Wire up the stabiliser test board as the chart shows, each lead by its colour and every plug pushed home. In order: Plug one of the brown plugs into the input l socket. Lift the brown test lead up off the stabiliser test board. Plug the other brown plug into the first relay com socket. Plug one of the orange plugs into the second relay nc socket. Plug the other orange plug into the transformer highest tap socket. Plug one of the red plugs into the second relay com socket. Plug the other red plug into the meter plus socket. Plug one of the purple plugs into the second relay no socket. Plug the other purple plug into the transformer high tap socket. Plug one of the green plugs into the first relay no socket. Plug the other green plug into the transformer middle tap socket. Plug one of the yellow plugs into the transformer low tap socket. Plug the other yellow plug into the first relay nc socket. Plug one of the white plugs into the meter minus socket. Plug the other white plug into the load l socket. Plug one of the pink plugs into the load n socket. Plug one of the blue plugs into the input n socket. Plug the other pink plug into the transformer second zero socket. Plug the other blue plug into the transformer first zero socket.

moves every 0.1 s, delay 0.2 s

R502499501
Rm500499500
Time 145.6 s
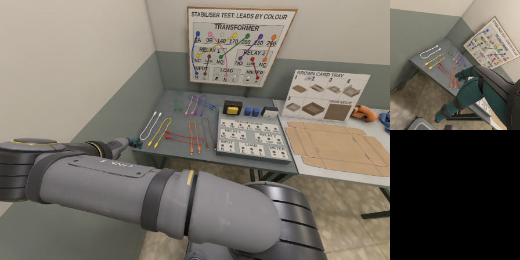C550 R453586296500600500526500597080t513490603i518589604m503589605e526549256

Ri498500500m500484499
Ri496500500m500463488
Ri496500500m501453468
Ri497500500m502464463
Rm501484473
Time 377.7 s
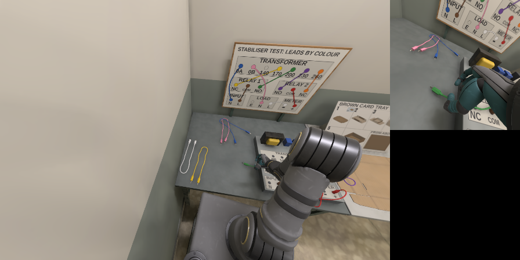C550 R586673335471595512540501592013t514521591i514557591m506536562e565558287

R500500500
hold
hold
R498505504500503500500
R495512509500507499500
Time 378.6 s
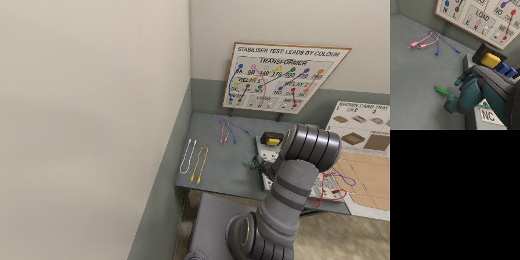C550 R584679337472595514546500589013t514521591i514557591m506536562e564562293

R498518504500503499500
R500515501
R500510500
R500505500
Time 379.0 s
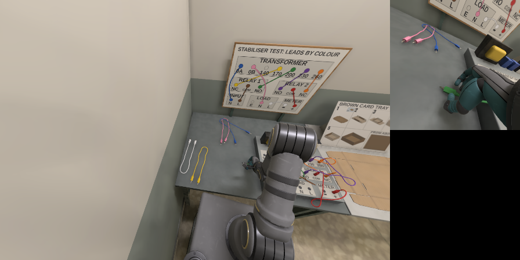C550 R582687340475595517555500584013t514521591i514557591m506536562e562569300

hold
hold
Rt500501500
Rt500505500i500495500
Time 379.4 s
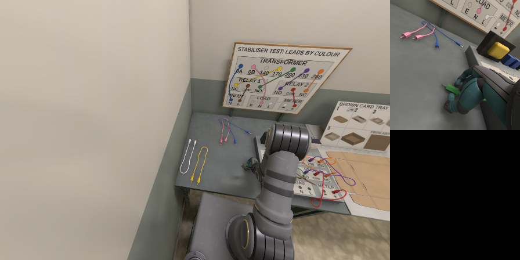C550 R581690341475595517555500583013t514521591i514557591m506536562e562571302

hold
hold
Rt500502500i500495500
Rt500502500
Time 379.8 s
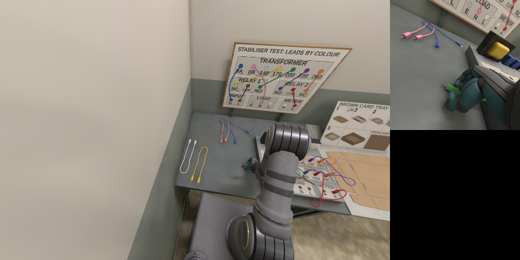C550 R581690341475595517555500583007t514525591i515553591m506536562e562571302

Ri500495500
Rt500498500i500499500
Rt501503498i501496498m500500499
Rt501508495i501492495m500500497
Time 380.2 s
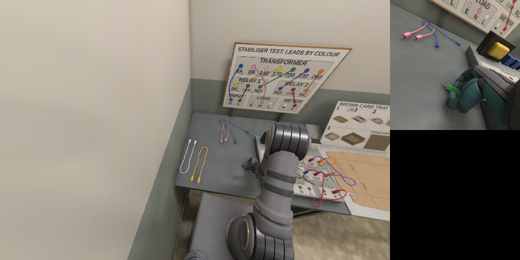C550 R581690341475595517555500583003t514526591i515549592m506536562e562571302

Rt501512494i502490494
Rm500500497
Rt501512495i502490495m500500497
hold
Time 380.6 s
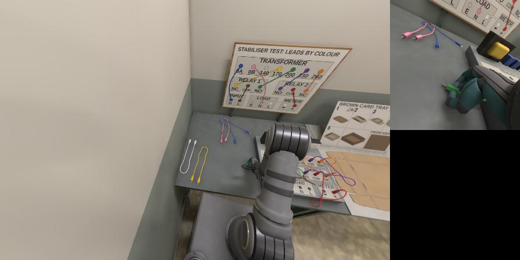C550 R581690341475595517555500583002t515527590i516547591m506536559e562571302

Rm500500497
Ri502489494
hold
Rm500500498
hold
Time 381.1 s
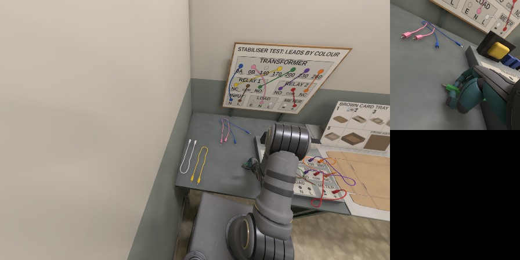C550 R581690341475595517555500583001t515528590i516547591m506536556e562571302

R500496500
R501484500t502512494m500501499
R503469500499500499500
R507454501496501495500
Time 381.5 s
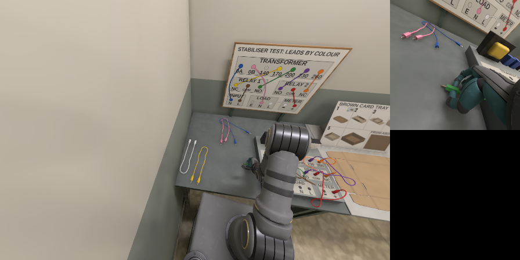C550 R581690341475595517555500583001t514528590i517547591m506536554e562571302

R511444501493502491500
R516436502490503486500
R523434502488503482500
R534439502485504480500
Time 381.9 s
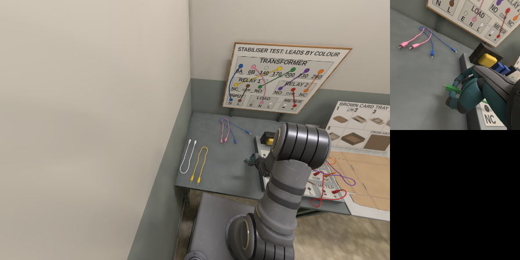C550 R584675341481597513556500583002t514528590i517547591m506537553e558559290

R545449503483504479500
R557462505482505478500
R565474505481505476500e482515531
R570486505481505475500e488525545
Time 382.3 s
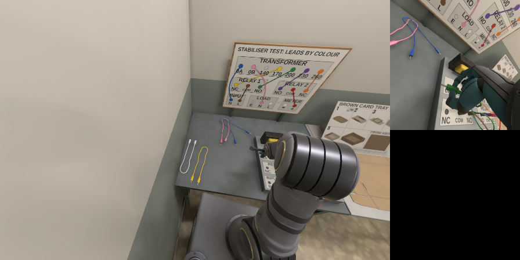C550 R595654341504600497559500580002t514528590i517547591m506537553e548550277

R573494505480504475500e494534553
R575501505480504476500
R575506505480504477500
R574512504481504479500
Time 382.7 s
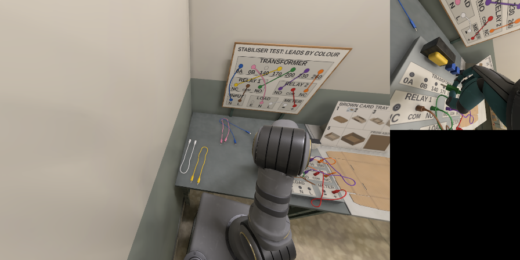C550 R620647341531591473564500577002t514528590i517547591m506537553e544557289

R570519504483504480500
R561531503485503483500
R548541503488502486500
R534546501492500491500t503512494
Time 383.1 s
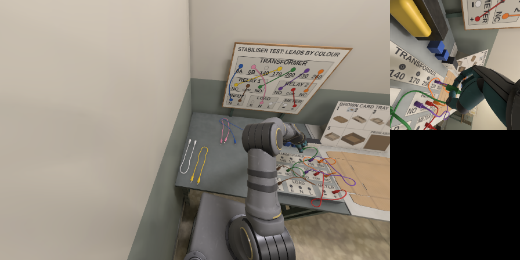C550 R647649342550571451569501572002t514528590i517547591m506537553e549576308

R522544500496500495500
R512537500
R506527500
R502515500500499499500
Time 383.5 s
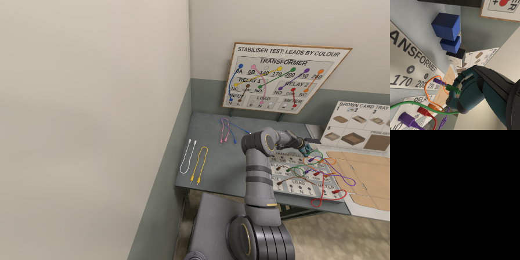C550 R661663343557558442571501571002t515528590i517547591m506537553e557597316

hold
hold
hold
R501503500
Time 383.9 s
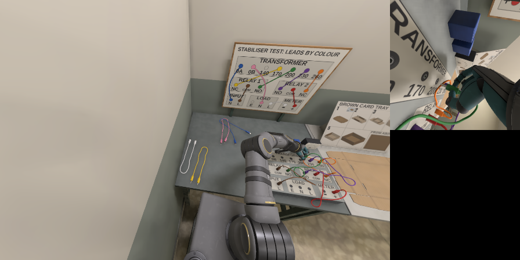C550 R663670343558557442571500571002t515528590i517547591m506537553e558604317

R501506501
R501507501
R500506500
R501504500
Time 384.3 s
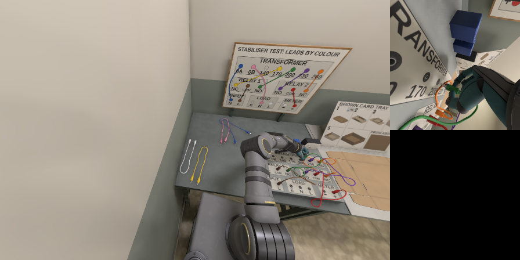C550 R663671343558557442570500571002t515528590i517547591m506537553e558605317

R502502500
R501502500
R499502500
R497503501
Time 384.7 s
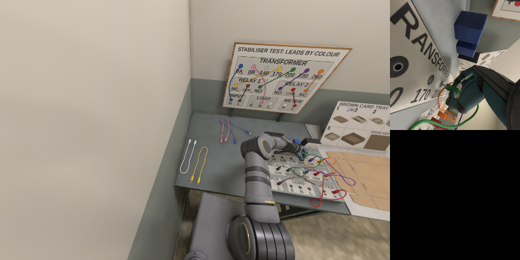C550 R663673343558557442570500571002t515528590i517547591m506537553e559606317

R496503501
hold
hold
hold
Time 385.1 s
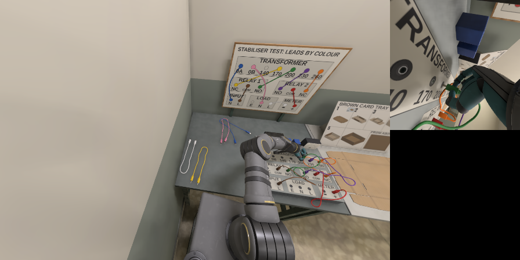C550 R662674343558557442570500571002t515528590i517547592m506537553e558607317

Rt503514492i501487492
R499502500t504519488i502483487
R499504500t504520487i503482487
R500505500t505521487i504481487
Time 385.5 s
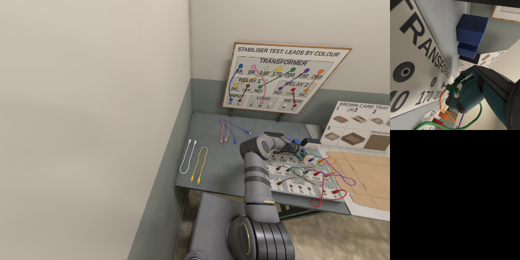C550 R662674343558557442570500571002t515528590i517547592m506537553e558607317

R500506500
R500507501
R500509501
R500510501
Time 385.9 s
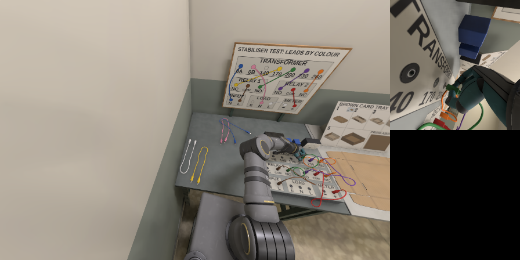C550 R662675344558557442570500571001t516528591i515547592m506537553e558608317

hold
hold
hold
R499502500t502512494i502490494
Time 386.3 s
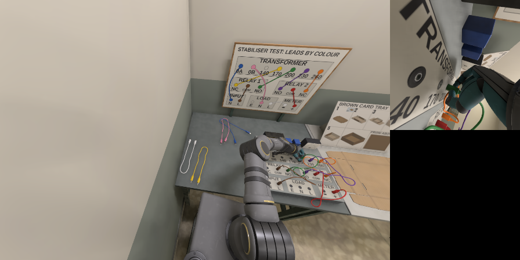C550 R662677344558557442570500571001t516528591i515547592m506537553e559609317

R499500500t500501500i500499500
R500499500t500499500i500501500
R500499500t500498500i499501500
R500499500t500497499i499501499
R498497502t500497499i499502499
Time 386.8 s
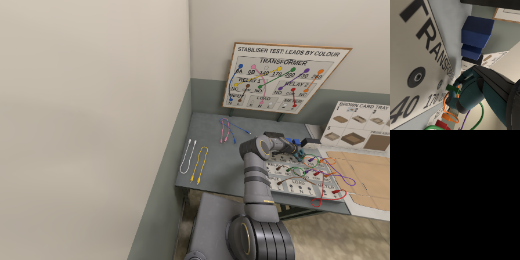C550 R662676344558557442570500571003t515527591i515549593m506537553e558608317

R492488508t499493501i499509499m500499503
R484477515t499496500i499509499m500500505
R476464523t499498500i499506500
R469454527i500501500m499500505
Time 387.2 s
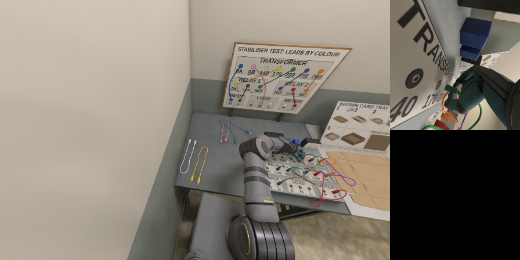C550 R661675344558557442570500571008t515523590i515552592m506537554e557607317

R463447524496501504500m499500504
R458444516493502509500m500499504
R454445504490502513500m500500502
R448450495488502517500
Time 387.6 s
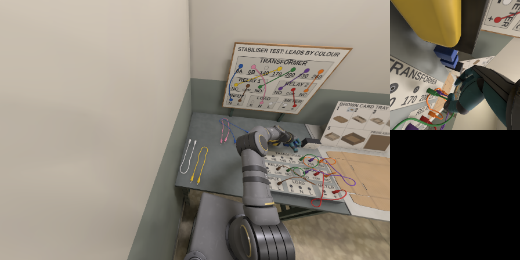C550 R650660353558557442570501571013t514521590i514558591m505537560e552596316

R441464488486500520500
R434479486485499523500
R431492484485497526500
R429499484485495528500
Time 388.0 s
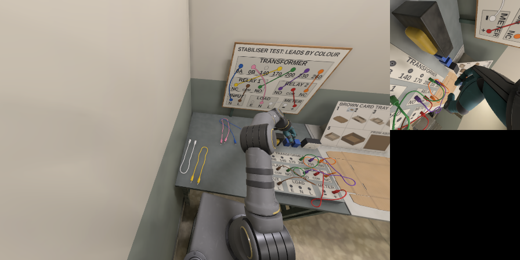C550 R631642353546559433569524568013t514521590i514557591m505537562e548577308

R430502484486492530500
R431503484487489532500
R435503485489487532500
R438502485491486531500
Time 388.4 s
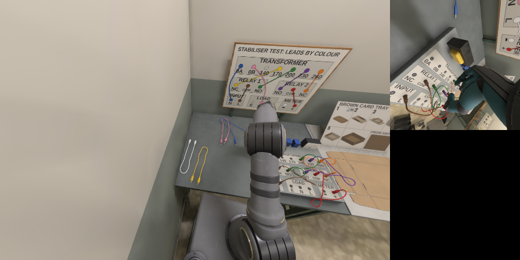C550 R605641347532558425551556565013t514521590i514557591m505537562e546567300

R441502486494486530500
R443502486495485530500
R443502486497483531500
R442503486498482531500
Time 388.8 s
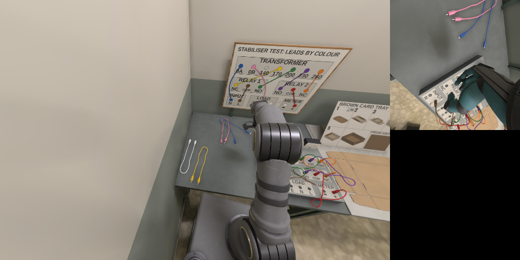C550 R582641341523560423513576563013t514521590i514557591m505537562e547560294

R443502486500482530500
R444502486502482529500
R445502486504482529500
R445503486505481528500
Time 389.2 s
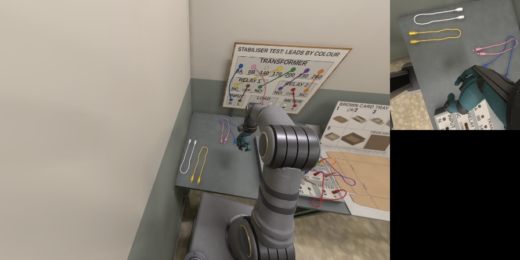C550 R561642336517565426470575559013t514521590i514557591m505537562e549556289

R443506486507481528500
R442511486508481528500
R446525486509481528500
R452540488510482528500
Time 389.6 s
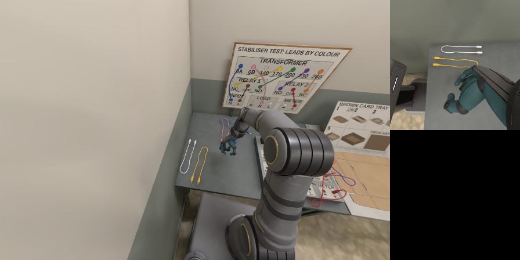C550 R540644331511574434434555551013t514521590i514557591m505537562e549554285

R462552490511483526500e506521530
R471557492511486523500e509528536
R478555493511489519500e511531535
R482549494509492515500
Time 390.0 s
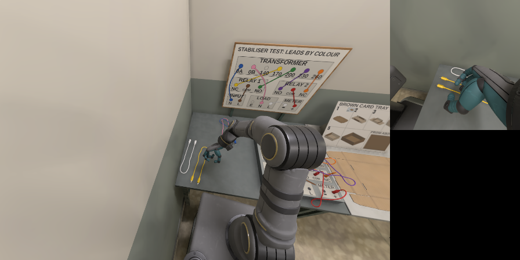C550 R521656327499583444410523536013t514521590i514557591m505537562e550558291

R485540495506495509500
R488530497
R493517498
R498507499
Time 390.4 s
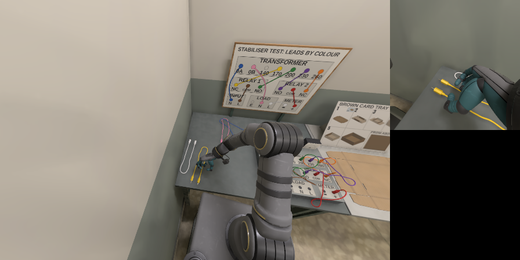C550 R513674325489587452403501526013t514521590i514557591m505537562e554569302

hold
R501500500500500501500
hold
hold
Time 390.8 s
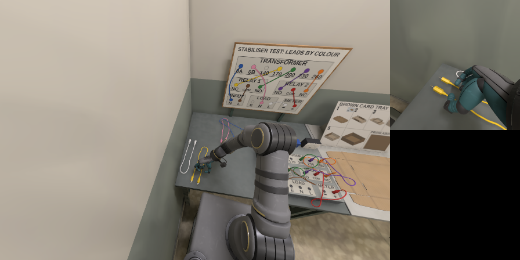C550 R512679324488587453403500525013t514521590i514557591m505537562e554572304

R497506493500501500500
R494512485
R492518481500502500500
R492519481
